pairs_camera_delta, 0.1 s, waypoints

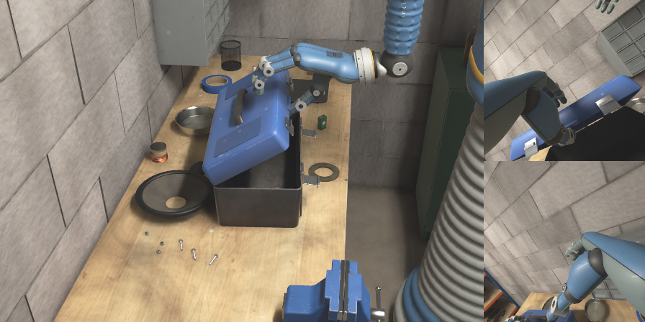R 42 -613 1689, -22 88 -43, -98 -21 7, 154, tips 26 -17 196, 37 167 199, 7 168 200, -22 168 194. L 90 -172 1536, -65 60 45, 75 58 32, 82, tips 26 -20 198, 37 -127 200, 7 -129 199, -22 -129 194. Camera 994, -3 -83 -56

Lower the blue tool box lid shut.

R: position x=+1 y=+0 z=+0 rotation rx=+0.1 ry=+0.0 rz=+0.1 | L: position x=+26 y=+26 z=+16 rotation rx=+0.7 ry=-1.7 rz=+2.2 grip=-2 thumb thumb_x=+1 thumb_y=-2 thumb_z=+0 index index_x=+0 index_y=+0 index_z=+0 middle middle_x=+0 middle_y=+1 middle_z=+0 ring ring_x=+0 ring_y=+0 ring_z=+0
